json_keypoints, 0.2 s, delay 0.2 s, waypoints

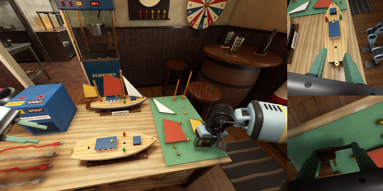R 391 -339 69, -6 4 -100, 14 99 3, 65. L 423 320 260, 4 -77 -63, -93 20 -30, 34. Base. Head -8 39. Camera 188 -12 586, 77 -10 -63, -13 -99 0
{"right": {"points": [398.6, -343.7, 188.2, 385.0, -380.9, 67.2, 396.6, -296.8, 69.8]}, "left": {"points": [418.4, 412.7, 336.2, 397.7, 325.4, 252.1, 448.3, 314.6, 268.3]}, "base": [0.0, 0.0, 0.000], "head": [-0.134, 0.686]}

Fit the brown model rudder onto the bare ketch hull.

{"right": {"points": [431.8, -261.0, 226.8, 399.8, -273.5, 105.3, 448.2, -211.4, 111.8]}, "left": {"points": [446.9, 337.6, 312.8, 433.2, 244.9, 233.1, 470.8, 225.8, 267.3]}, "base": [0.4, 0.3, 0.000], "head": [-0.133, 0.684]}
